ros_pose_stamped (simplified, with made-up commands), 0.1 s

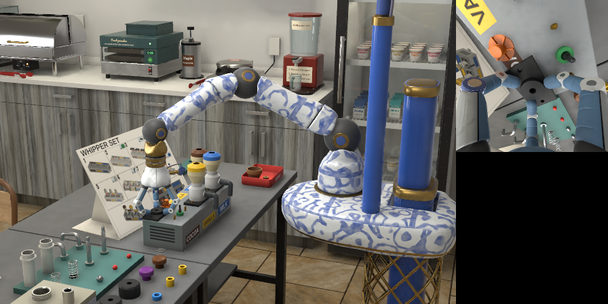R 546 301 92, 1 1 -100, -49 87 1, 43, tips 0 -29 132, 25 15 132, -26 15 132. Base. Camera -308 1913 818, 35 -89 -28, -93 -36 0
pose: {position: {x: 0.5462, y: 0.3012, z: 0.0923}, orientation: {x: -0.254, y: 0.967, z: 0.004, w: 0.005}}
gripper: {position: 0.0429}
thumb: {thumb_x: 0.0000, thumb_y: -0.0294, thumb_z: 0.1323}
index: {index_x: 0.0254, index_y: 0.0145, index_z: 0.1319}
middle: {middle_x: -0.0257, middle_y: 0.0147, middle_z: 0.1324}
base: {forward: 0.0000, left: 0.0000, turn_left: 0.000}

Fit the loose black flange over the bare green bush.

pose: {position: {x: 0.5464, y: 0.3007, z: 0.0912}, orientation: {x: -0.254, y: 0.967, z: 0.004, w: 0.005}}
gripper: {position: 0.0421}
thumb: {thumb_x: 0.0000, thumb_y: -0.0275, thumb_z: 0.1327}
index: {index_x: 0.0244, index_y: 0.0141, index_z: 0.1329}
middle: {middle_x: -0.0237, middle_y: 0.0137, middle_z: 0.1328}
base: {forward: 0.0000, left: 0.0001, turn_left: 0.000}
